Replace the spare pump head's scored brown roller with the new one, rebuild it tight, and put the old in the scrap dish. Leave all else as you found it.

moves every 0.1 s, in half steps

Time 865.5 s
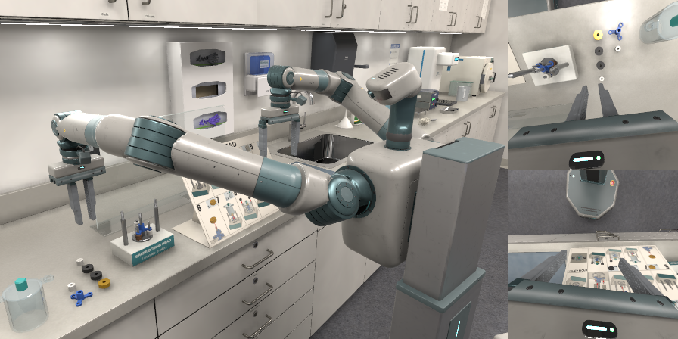C520 R526598550500600500422500438128e589545606 L388621480499600501433500425026e457550427

L622404577
L628406581
L622430577
L608470567
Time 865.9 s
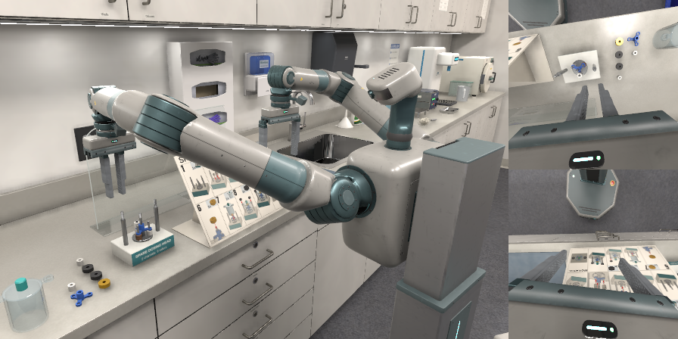C520 R526598550500600500422500438128e589545606 L407607492499600500434499425026e462540427

L581512550
L551542531
L524548513
hold
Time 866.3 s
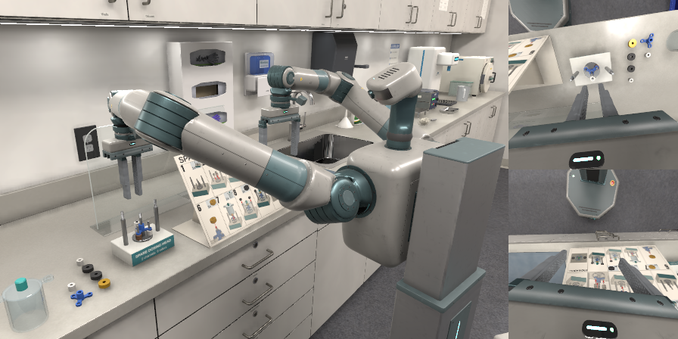C520 R526598550500600500422500438128e589545606 L417611499499600500434499425026e463539427

hold
L506502500
hold
hold
